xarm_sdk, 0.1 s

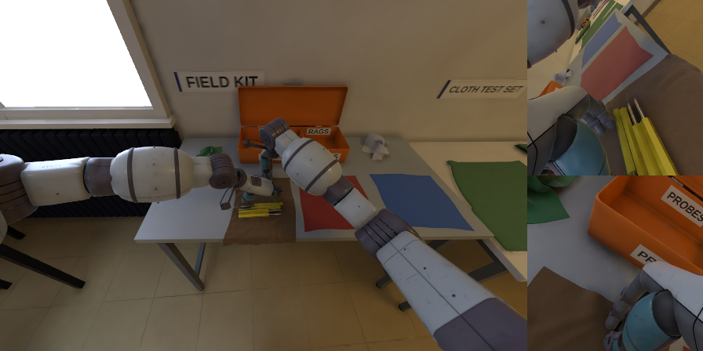R 777 -12 843, -39 1 -92, 92 1 -39, 5, tips 22 45 153, 30 70 154, 5 71 155. L 662 12 844, 28 1 -96, -16 99 -4, 104, tips 21 4 153, 30 -120 155, 6 -120 155. Base. Head 0 45. Camera 195 0 1449, 71 0 -71, 0 -100 0
right.set_servo_cartesian([776.6, -12.3, 843.4, -157.2, -0.9, 90.4])
right.set_gripper_position(35)
right.move_thumb(21.5, 45.2, 153.4)
right.move_index(29.9, 70.2, 154.4)
right.move_middle(5.3, 70.9, 154.5)
left.set_servo_cartesian([662.0, 12.0, 843.7, -177.9, 15.9, -170.3])
left.set_gripper_position(740)
left.move_thumb(21.1, 3.8, 153.3)
left.move_index(29.8, -120.2, 154.6)
left.move_middle(6.2, -120.2, 154.6)
base.move(0.0, 0.0, 0.0)
head.move(0.1, 45.1)

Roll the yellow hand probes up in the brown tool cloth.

right.set_servo_cartesian([776.0, -12.5, 840.6, -157.0, -0.8, 90.4])
right.set_gripper_position(50)
right.move_thumb(21.7, 44.9, 152.8)
right.move_index(29.7, 74.7, 155.7)
left.set_servo_cartesian([661.5, 12.0, 843.1, -177.9, 15.9, -170.3])
left.set_gripper_position(739)
left.move_thumb(21.3, 3.8, 153.3)
left.move_index(30.1, -120.5, 154.7)
left.move_middle(6.1, -120.0, 154.6)
base.move(-0.1, 0.0, 0.0)
